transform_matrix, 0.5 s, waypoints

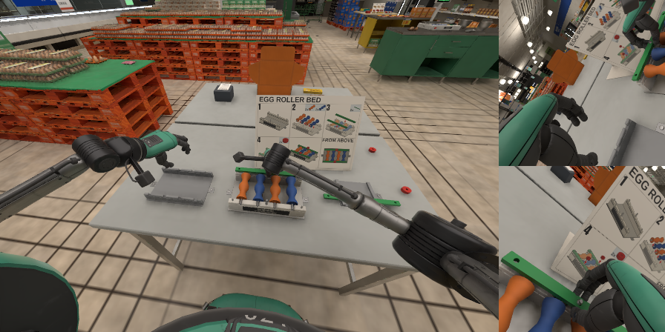R 545 -2 71, 11 -2 -99, 99 0 11, 13, tips 15 32 124, 23 59 125, 6 60 125, -10 43 56, -22 42 51. L 476 299 173, 41 7 -91, -80 51 -32, 49, tips 15 -15 124, 24 -78 125, 6 -79 125, -10 -41 66, -21 -39 60. Base. Camera 112 11 541, 69 10 -72, 13 -99 -1
right matrix: 0.005 0.994 0.110 0.545 1.000 -0.003 -0.020 -0.002 -0.020 0.110 -0.994 0.071; gripper: 0.013; thumb: 0.015 0.032 0.124; index: 0.023 0.059 0.125; middle: 0.006 0.060 0.125; ring: -0.010 0.043 0.056; little: -0.022 0.042 0.051
left matrix: -0.439 -0.799 0.410 0.476 -0.858 0.508 0.072 0.299 -0.266 -0.320 -0.909 0.173; gripper: 0.049; thumb: 0.015 -0.015 0.124; index: 0.024 -0.078 0.125; middle: 0.006 -0.079 0.125; ring: -0.010 -0.041 0.066; little: -0.021 -0.039 0.060
base: 0.000 0.000 0.000

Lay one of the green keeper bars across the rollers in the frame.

right matrix: 0.005 0.994 0.110 0.545 1.000 -0.003 -0.020 -0.002 -0.020 0.111 -0.994 0.067; gripper: 0.000; thumb: 0.016 0.048 0.119; index: 0.022 0.051 0.122; middle: 0.006 0.053 0.122
left index: 0.024 -0.077 0.125; little: -0.021 -0.039 0.059
